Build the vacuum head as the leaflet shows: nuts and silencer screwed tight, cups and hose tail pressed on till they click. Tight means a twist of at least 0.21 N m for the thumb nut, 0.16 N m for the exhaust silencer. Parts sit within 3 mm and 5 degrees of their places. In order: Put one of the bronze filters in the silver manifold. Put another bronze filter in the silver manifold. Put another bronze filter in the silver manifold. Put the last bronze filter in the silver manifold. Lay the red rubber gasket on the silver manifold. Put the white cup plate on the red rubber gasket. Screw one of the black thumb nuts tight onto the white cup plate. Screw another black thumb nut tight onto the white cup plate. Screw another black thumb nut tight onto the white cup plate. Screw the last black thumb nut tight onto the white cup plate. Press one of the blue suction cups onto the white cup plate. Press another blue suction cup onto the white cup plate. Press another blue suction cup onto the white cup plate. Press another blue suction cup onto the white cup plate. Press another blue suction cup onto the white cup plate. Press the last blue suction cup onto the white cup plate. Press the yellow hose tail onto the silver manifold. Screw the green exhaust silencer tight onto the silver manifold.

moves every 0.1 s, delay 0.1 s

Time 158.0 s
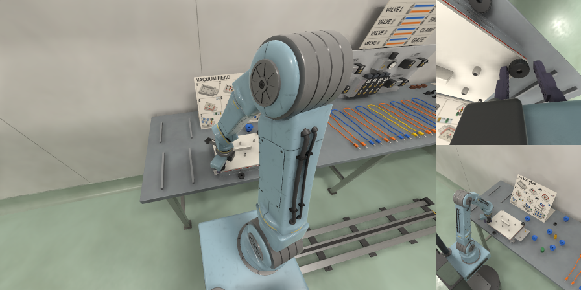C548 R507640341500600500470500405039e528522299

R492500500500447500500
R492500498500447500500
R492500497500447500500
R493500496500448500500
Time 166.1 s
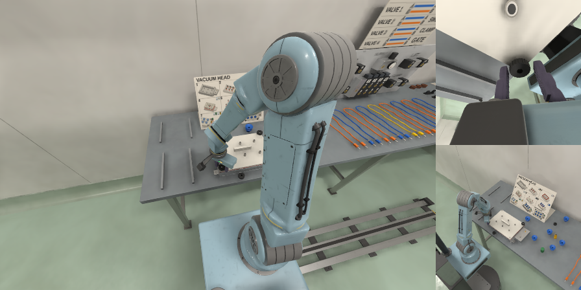C548 R502640338500600500594500466039e533522302

R501500492500449500500
R502500492500448500500
R503500493500447500500
R505500493501446500500
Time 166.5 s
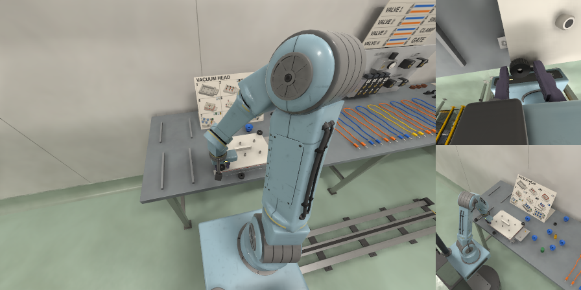C548 R503640335500600500590500543039e536522302

R506500494501447500500e515501502
R507500496500449500500e516501503
R508500499500449500500e515502503
R508500499500447500500e516502504
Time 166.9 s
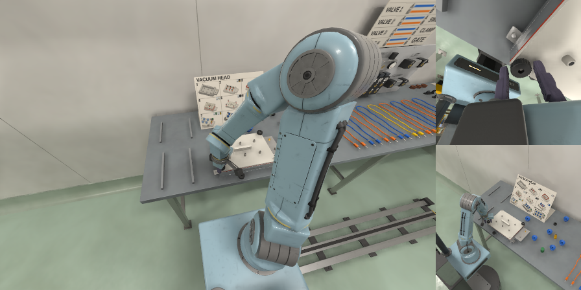C548 R505640333500600500541500591039e541522302

R509500500500447500500e518503506
R509500502500448500500e520504508
R508500504500448500500e521506510
R506500505500449500500e521507512
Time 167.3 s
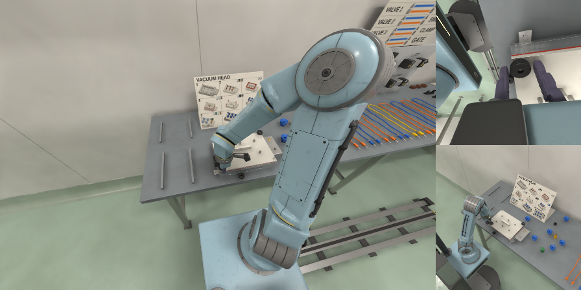C548 R509640333500600500463500593039e549524305

R504500506500458500500e518507511
R502500505500470500500e513506509
R500500503500481500500e508505507
R498500502500490500482
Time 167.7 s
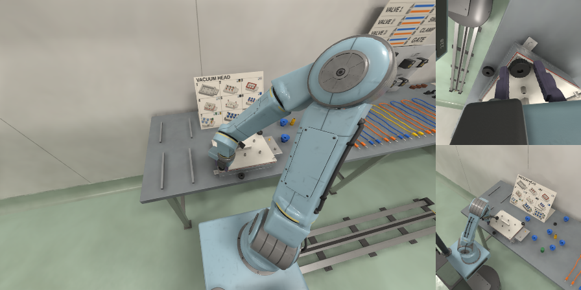C548 R510640335500600500413500549039e557527310

R498500502500496500500
R499500501
hold
hold
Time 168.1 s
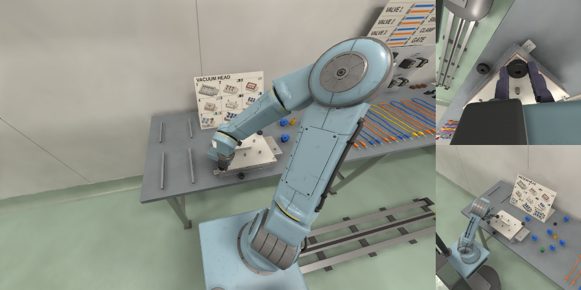C548 R510640336500600500410500543029e558528311

hold
R500500500500502500500
R500500499500512500500
R499500498500524500500
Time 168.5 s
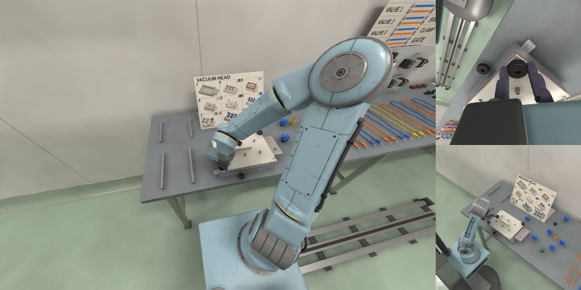C548 R510640335500600500412500547029e556527311

R497500497500537500500
R496500496500549500500
R495500496500552500500
R494500497500553500500
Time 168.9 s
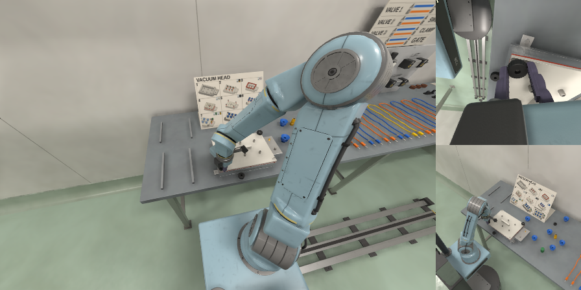C548 R509640334500600500446500584029e551525307

R494500499500553500500
R494500500500554500500
R494500501500554500500
R494500502500554500500
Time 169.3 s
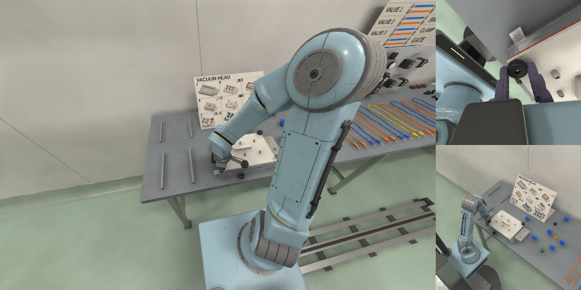C548 R506640334500600500533500594029e541522302

R495500503500553500500
R496500504499553500500e491500500
R497500504499554500500e492501501
R498500505499554500500e491501500
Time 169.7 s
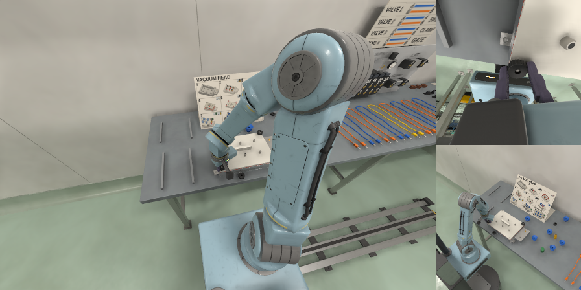C548 R503640335500600501591500541029e536522302

R499501505499554500500e491501500
R500501505499552500500e492500500
R502501505499552500500e493500500
R503501504500553500500e494500499
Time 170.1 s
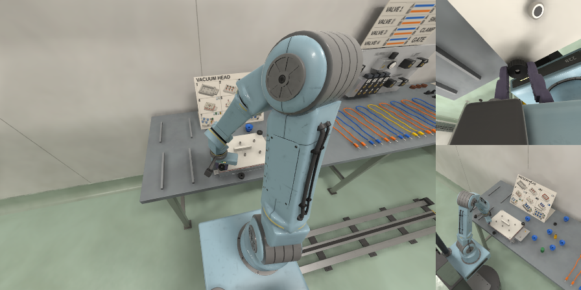C548 R503640338501600500592500462029e532522301

R504501504500554501500
R504501503500553501500
R505501502500553501500
R505500501500552501500
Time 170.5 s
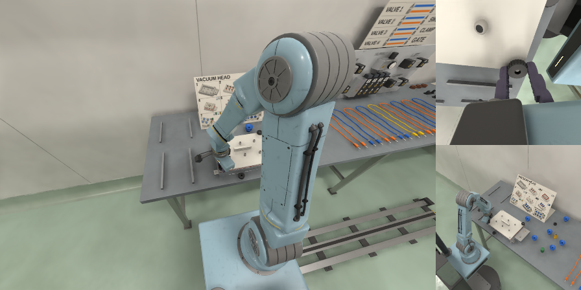C548 R505640340501600500536500407029e529522300

R504500500500544500500
R503500499500535500500
R502500499500527500500
R503500499500519500500
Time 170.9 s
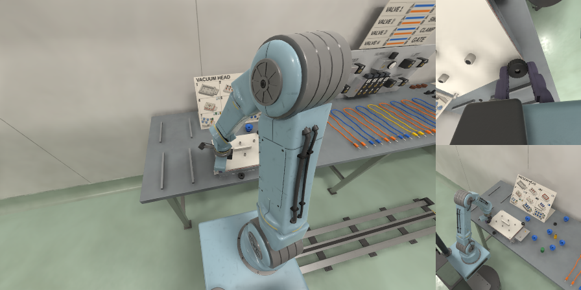C548 R507640341501600500475500403029e527522299

R502500499500510500490
hold
hold
R501500499500501500500
